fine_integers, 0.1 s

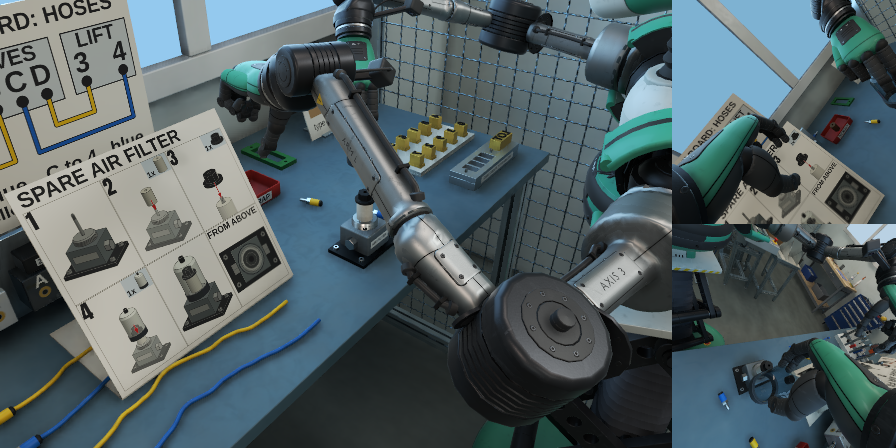R 500 -3 211, 2 0 -100, -45 89 -1, 46, tips 15 16 124, 24 76 125, 6 77 125, -10 42 56, -22 41 52. L 559 233 291, 41 -13 -90, -70 59 -40, 50, tips 15 -14 125, 23 -79 126, 6 -79 125, -10 -40 66, -21 -39 59. Base. Camera 159 839 627, 35 -75 -56, -91 -42 -1
49959,-324,21141,-7280,30385,-94,4564,1522,1573,12444,2354,7610,12486,598,7665,12539,-1037,4196,5621,-2171,4111,5161,55891,23336,29094,-12135,25122,-4330,5022,1519,-1411,12473,2321,-7934,12571,641,-7933,12523,-1020,-4025,6585,-2125,-3946,5942,0,0,0

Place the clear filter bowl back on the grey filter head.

47547,4116,20752,-11161,29141,-132,3093,1568,3878,12028,2252,6637,12318,578,6320,12174,-1066,4223,5573,-2130,4109,5162,55886,23338,29094,-12132,25124,-4347,5009,1536,-1420,12476,2317,-7940,12569,638,-7873,12522,-1031,-4020,6537,-2167,-3964,5897,-1,1,0
